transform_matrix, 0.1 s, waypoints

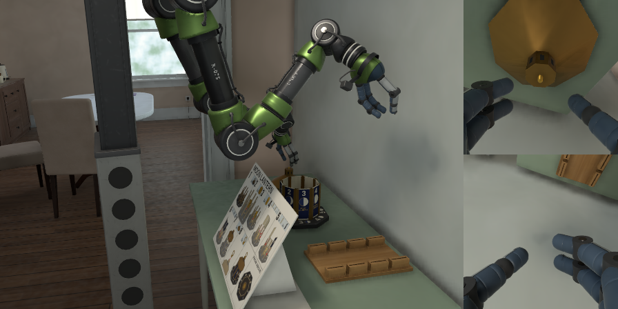R 541 -342 480, 48 -13 -87, -20 95 -25, 24, tips 0 -21 145, 12 20 147, -12 20 147. L 619 397 120, 33 5 -94, -16 99 0, 54, tips 0 36 145, 12 -35 147, -12 -35 147. Base. Camera -138 -1228 682, 28 92 -29, 95 -30 -2
right matrix: -0.856 -0.195 0.479 0.541 -0.289 0.948 -0.130 -0.342 -0.429 -0.249 -0.868 0.480; gripper: 0.024; thumb: 0.000 -0.021 0.145; index: 0.012 0.020 0.147; middle: -0.012 0.020 0.147
left matrix: -0.928 -0.164 0.334 0.619 -0.155 0.987 0.052 0.397 -0.338 -0.004 -0.941 0.120; gripper: 0.054; thumb: 0.000 0.036 0.145; index: 0.012 -0.035 0.147; middle: -0.012 -0.035 0.147
base: 0.000 0.000 0.000

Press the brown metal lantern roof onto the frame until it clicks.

right matrix: -0.854 -0.202 0.479 0.541 -0.294 0.948 -0.124 -0.342 -0.429 -0.247 -0.869 0.480; thumb: 0.000 -0.022 0.145; index: 0.012 0.020 0.146; middle: -0.012 0.020 0.146
left matrix: -0.928 -0.164 0.334 0.618 -0.155 0.987 0.052 0.396 -0.338 -0.004 -0.941 0.114; gripper: 0.052; thumb: 0.000 0.034 0.145; index: 0.012 -0.032 0.147; middle: -0.012 -0.032 0.147
base: 0.000 -0.001 -0.001
